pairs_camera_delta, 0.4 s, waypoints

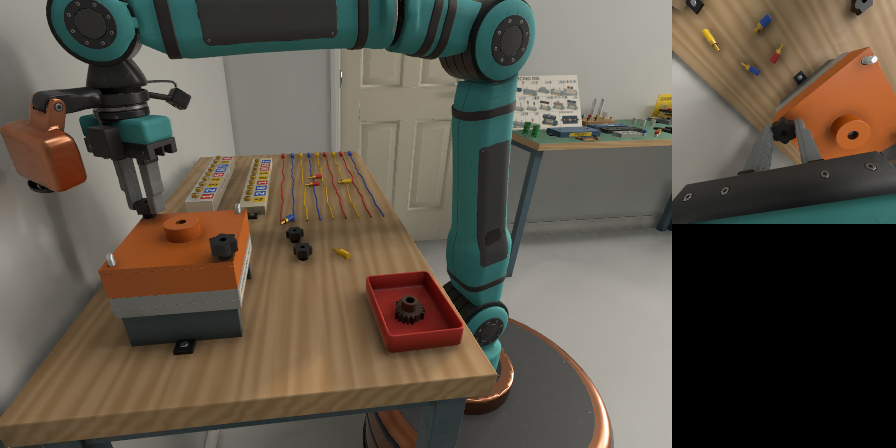R -274 -32 522, 0 89 45, 93 16 -32, 30. Camera 349, -1 -89 -45

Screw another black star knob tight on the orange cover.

position x=+0 y=+0 z=+0 rotation rx=+0.0 ry=-9.1 rz=-4.6 grip=+10
